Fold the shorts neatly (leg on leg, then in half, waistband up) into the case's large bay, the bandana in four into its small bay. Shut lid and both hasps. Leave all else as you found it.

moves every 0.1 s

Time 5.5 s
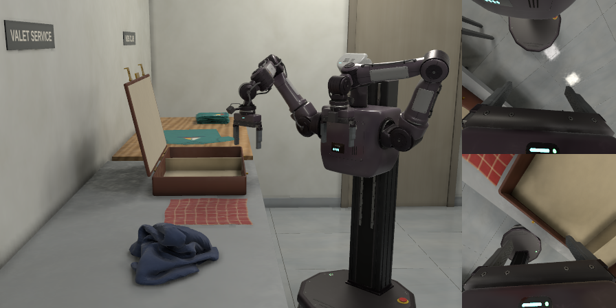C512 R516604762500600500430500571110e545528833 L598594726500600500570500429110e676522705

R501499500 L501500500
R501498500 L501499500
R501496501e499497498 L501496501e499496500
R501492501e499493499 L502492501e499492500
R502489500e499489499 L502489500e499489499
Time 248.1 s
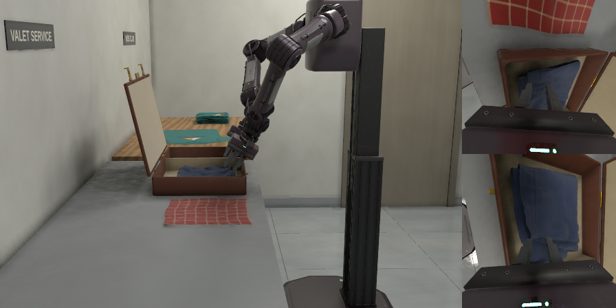C512 R497620782452585479413451499037e529512859 L498619739451585518413450499029e543509668

R497482507501500498500e498488508 L497483496499500497500
R497482508501500496500e498487507 L496482496499500496500
R494480509501501495500e499487508 L494480495500500495500
R493479510502501495500e499487508 L493479494500500495500
R492478510502500494500e498485506 L491477494499500494500
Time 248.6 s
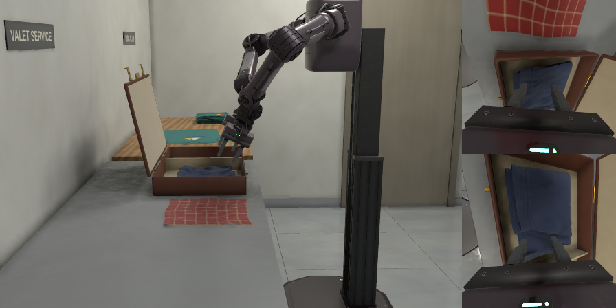C512 R494609787459589481409458499050e529505864 L494609736458589518409458499051e544502664

R491477510502500493500 L491477494499500493500
R490477511502501493500 L490476493499500493500
R490477512502501492500 L490477493499500492500e492486504
R490477511502501492500 L489477494499499492500e489485507
R489477511502501492500 L489477494499499492500
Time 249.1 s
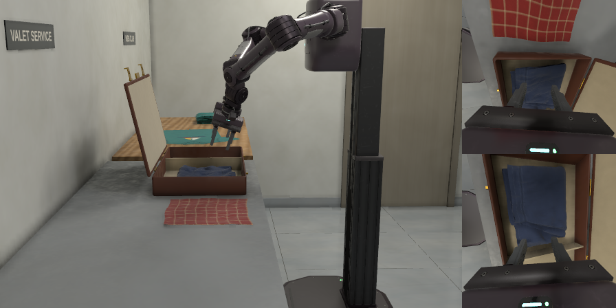C512 R488596793472595485404471499050e528497867 L488596732472595516404471499051e542494664

R490478511503500492500 L490477494499500492500
R491479511503500493500 L490478494499500492500
R491479509502501493500 L491480495499500493500
R491480509502501493500 L491481495499500494500
R493483509502500494500 L492483495499500494500
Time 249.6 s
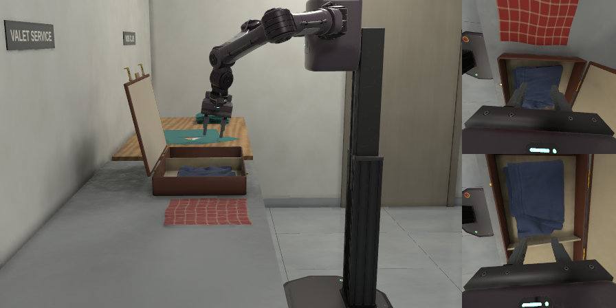C512 R482585798485598489401485499050e526490866 L482585728485598515401485499051e538488667

R494485507501500495500 L493484496499500495500
R496488506501501496500 L496487497499499496500
R497489505501501497500 L497489498500499496500
R499493503 L499494499500500498500
hold
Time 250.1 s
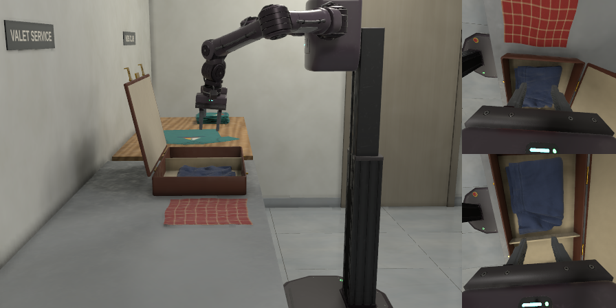C512 R479580800491599491400491499050e525486864 L479580727491599514400491499051e536486669

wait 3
R501500501
R501501500 L501500500
hold
hold
R501499501
